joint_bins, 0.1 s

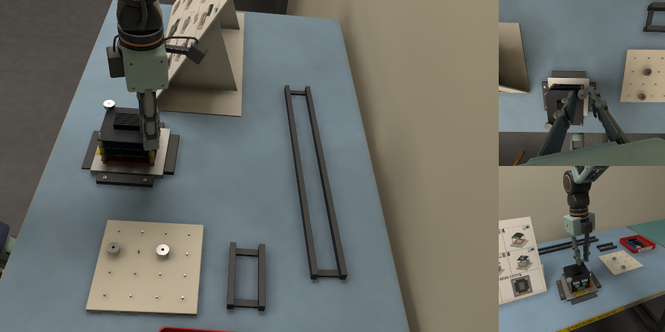R joints -18 15 -5 105 1 60 -4, 462 104 97, 0 -1 -100, 28 -96 1, 28. Torso joints 226. Base. Camera 585 -499 675, 6 68 -73, 100 1 9

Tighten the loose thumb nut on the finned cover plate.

133 128 134 128 126 128 88 51 128 128 128 128
